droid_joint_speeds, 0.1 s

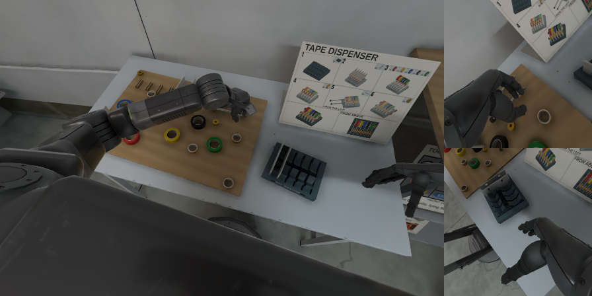R joints 48 70 -64 84 112 -79 -10, 332 -358 139, -71 27 -65, 68 53 -51, 96, tips 15 -12 123, 21 106 124, 4 106 125, -13 107 122, -28 104 102. L joints 41 35 -57 105 29 -67 44, 487 102 119, 1 -7 -100, -97 26 -3, 21, tips 15 -29 124, 24 -65 126, 6 -65 125, -10 -40 66, -22 -39 59. Torso joints 349. Base. Head 19 61. Camera 58 20 673, 45 16 -88, 32 -95 0

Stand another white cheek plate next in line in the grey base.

[0.00, 0.00, 0.00, 0.00, 0.00, 0.00, 0.00, 0.00, 0.000, 0.000, 0.000, 0.000, 0.000, 0.000, 0.000, 0.000, 0.000, 0.000, 0.000, 0.000, 0.000, 0.000, 0.000, 0.04, -0.03, 0.11, -0.16, -0.46, -0.65, 1.04, 0.79, 0.000, 0.000, 0.000, 0.000, 0.000, 0.000, 0.000, 0.000, 0.000, 0.000, 0.000, 0.000, 0.000, 0.000, 0.000, -0.001, 0.000, 0.000, 0.00, 0.00, 0.00]
